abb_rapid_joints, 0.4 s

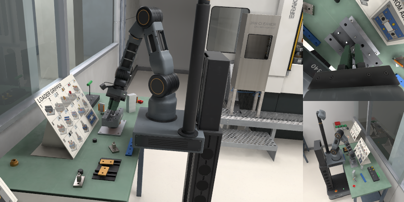R joints 34 13 145 49 32 -136, 321 -82 980, 21 35 -91, 85 -53 0, 11. Torso joints 591. Base. Camera 72 1225 1516, 3 -94 -34, -100 -6 6
MoveAbsJ [33.6,13.4,145.0,49.2,32.4,-136.4], vmax, fine, tool0;
g_MoveTo 10.7;
Set_torso [591.3];
Set_base [0.0,0.0,0.0];

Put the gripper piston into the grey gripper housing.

MoveAbsJ [33.5,15.9,144.9,52.1,30.9,-139.8], vmax, fine, tool0;
g_MoveTo 20.7;
